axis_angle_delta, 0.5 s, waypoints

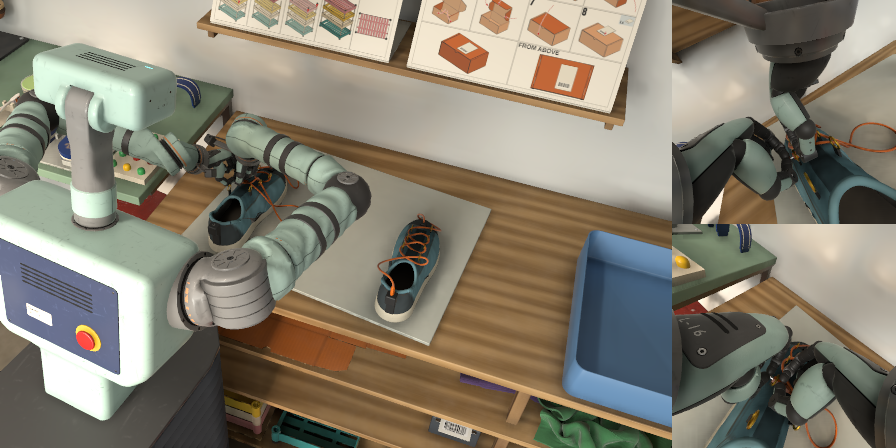R 551 41 94, -25 19 -95, 97 6 -24, 0, tips 16 31 90, 16 46 92, 6 37 55. L 553 62 94, 19 -34 -92, -98 -4 -19, 0, tips 15 -33 90, 16 -44 91, 6 -38 53. Base. Camera -445 -619 1123, 66 28 -70, 43 -90 5

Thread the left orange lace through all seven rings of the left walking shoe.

right position: 0.0 0.0 0.0; gripper: 0.6; thumb: -0.1 -0.6 0.0; index: -0.2 0.7 -0.1; middle: -0.1 0.0 0.7
left position: 0.0 0.0 0.0; gripper: 0.0; thumb: 0.2 -1.5 -0.9; index: 0.3 1.5 -1.1; middle: 0.0 0.0 -0.1
base: 0.0 0.0 0.0
